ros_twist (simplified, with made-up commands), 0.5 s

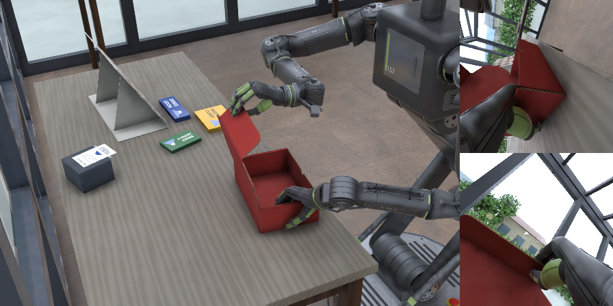R 578 -55 268, 86 -11 -51, 50 -6 86, 0, tips 14 38 123, 20 51 124, 4 51 125, -13 52 121, -27 54 109. L 523 132 17, 52 -15 -84, 8 99 -13, 6, tips 9 -32 124, 20 -53 122, 3 -52 125, -12 -60 121, -28 -57 109. Base. Camera 1037 1165 975, -28 -80 -54, -93 37 -7

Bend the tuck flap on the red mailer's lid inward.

right_twist: {linear: {x: 0.011, y: 0.000, z: 0.012}, angular: {x: 0.03, y: 0.27, z: 0.00}}
right_gripper: {position: 0.000}
right_thumb: {thumb_x: 0.002, thumb_y: 0.001, thumb_z: -0.001}
right_index: {index_x: -0.001, index_y: 0.002, index_z: 0.002}
right_middle: {middle_x: 0.000, middle_y: 0.000, middle_z: 0.000}
right_ring: {ring_x: 0.000, ring_y: 0.001, ring_z: 0.002}
right_little: {little_x: 0.000, little_y: 0.000, little_z: 0.000}
left_twist: {linear: {x: 0.000, y: 0.001, z: 0.000}, angular: {x: 0.00, y: 0.00, z: 0.00}}
left_gripper: {position: 0.000}
left_thumb: {thumb_x: 0.000, thumb_y: 0.000, thumb_z: 0.000}
left_index: {index_x: 0.000, index_y: 0.000, index_z: 0.000}
left_middle: {middle_x: 0.000, middle_y: 0.000, middle_z: 0.000}
left_ring: {ring_x: 0.000, ring_y: 0.000, ring_z: 0.000}
left_little: {little_x: 0.000, little_y: 0.000, little_z: 0.000}
cmd_vel: {linear: {x: 0.000, y: 0.000}, angular: {z: 0.000}}
